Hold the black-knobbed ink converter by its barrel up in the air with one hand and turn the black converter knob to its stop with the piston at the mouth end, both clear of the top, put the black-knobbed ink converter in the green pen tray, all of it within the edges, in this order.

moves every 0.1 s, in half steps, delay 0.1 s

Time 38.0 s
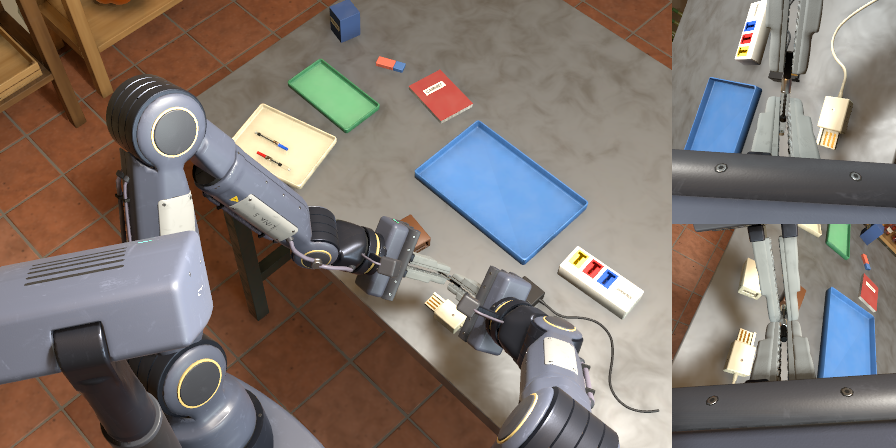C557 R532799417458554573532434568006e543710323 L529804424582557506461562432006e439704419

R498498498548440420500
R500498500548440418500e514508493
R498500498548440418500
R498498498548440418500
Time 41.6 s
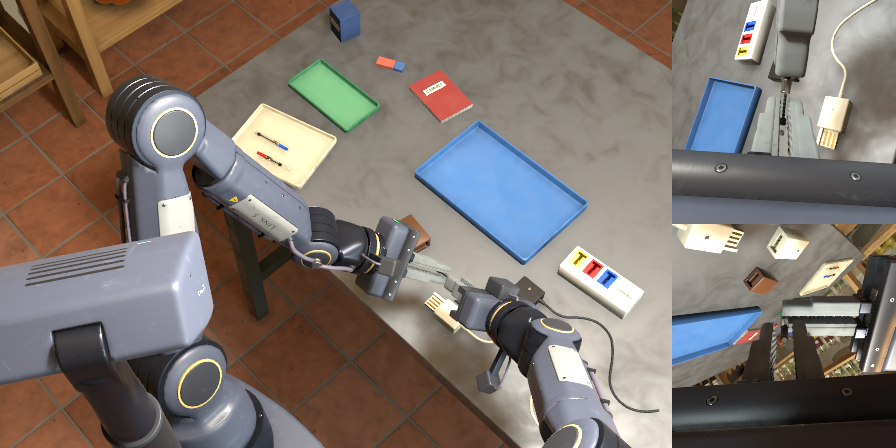C557 R532799417458553574419442495015e551715317 L529804424582557506461562432006e439704419

R500498498454558580500
R498498500452558582500
R500500500452560582500
R498500498454558580500
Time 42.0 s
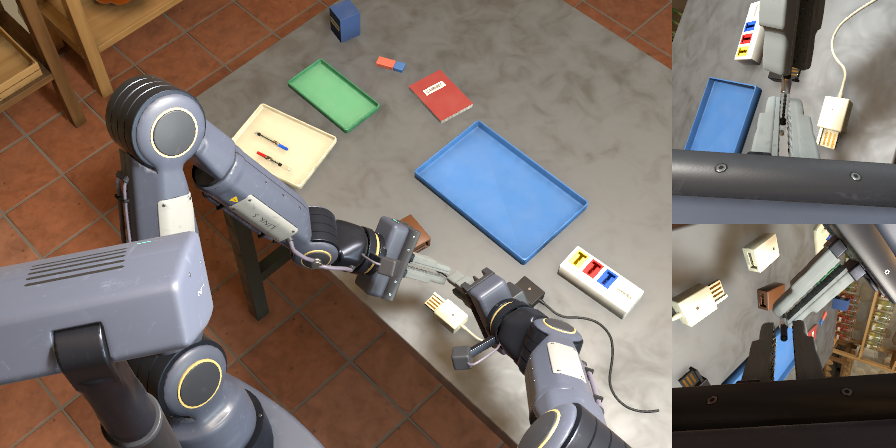C557 R532799417458553573471415545015e547712320 L529804424582557506461562432006e439704419

R498498498454560582500
R498498498452560582500
R498498498452558580500
R500498498454558580500e480494516
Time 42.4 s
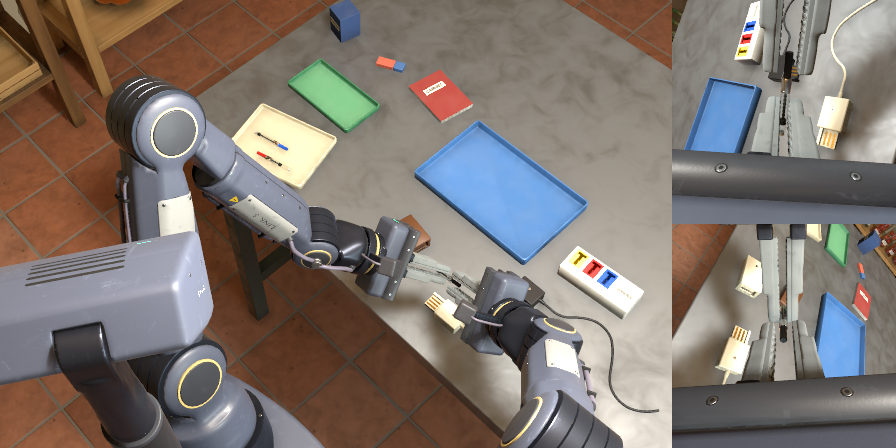C557 R532799417458553573541439568015e543711322 L529804424582557506461562432006e439704419

R500498498454560580500
R498500500454560582500
R498500500454558582500
R498500498452560582500
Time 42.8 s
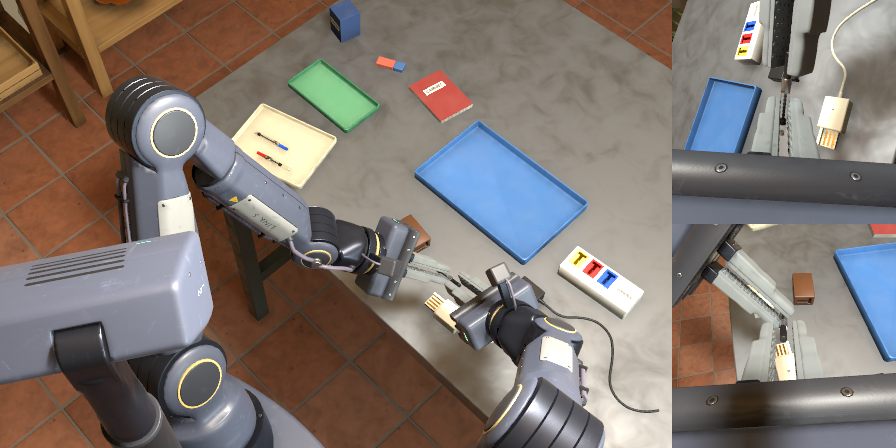C557 R532799417458553574586498550015e539709325 L529804424582557506461562432006e439705419

R498498498452560582500
R498498498454558580500
R500498498452560582500
R500498498452560582500
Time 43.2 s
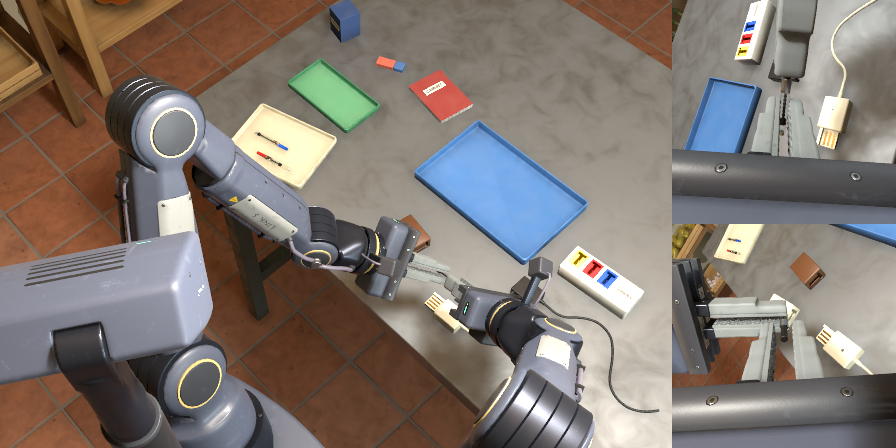C557 R532799417458553574580559503015e537709327 L529804424582557506461562432006e439705419

R498498498455556576500
R498500498473536550500
hold
hold
